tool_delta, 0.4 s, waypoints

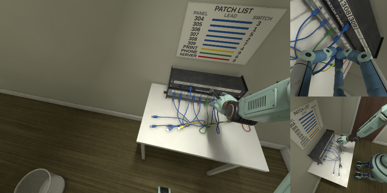R 395 544 400, 25 67 70, 92 -38 4, 4, tips 0 -13 145, 2 1 140, -12 8 146. Base. Camera 758, 0 79 62, 100 0 0

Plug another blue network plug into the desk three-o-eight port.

R533462556508508492496t499516491i497498499m517481486 B500500500
